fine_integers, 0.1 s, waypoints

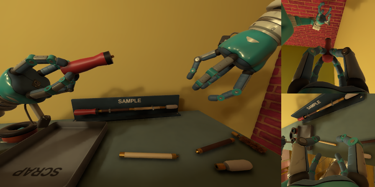R 385 -207 1052, 47 45 -76, -65 -41 -64, 60, tips 0 -36 123, 36 0 123, 0 37 123, -36 0 123. L 410 113 1088, 0 -94 34, 63 -26 -73, 21, tips 0 14 121, 15 0 121, 0 -20 123, -19 0 122. Base. Camera 169 -14 1092, 96 -14 -24, -15 -99 0
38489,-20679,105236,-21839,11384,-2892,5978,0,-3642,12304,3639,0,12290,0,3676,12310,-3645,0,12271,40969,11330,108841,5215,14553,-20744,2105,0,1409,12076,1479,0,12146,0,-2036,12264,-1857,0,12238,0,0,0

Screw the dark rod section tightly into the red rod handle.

38130,-23561,103439,-20720,15085,-2328,6011,0,-3696,12223,3712,0,12272,0,3729,12296,-3697,0,12235,41012,11391,108817,1483,17261,-24561,663,-200,-295,11073,-1932,-900,9432,-400,2454,7872,2524,-500,7463,0,0,0
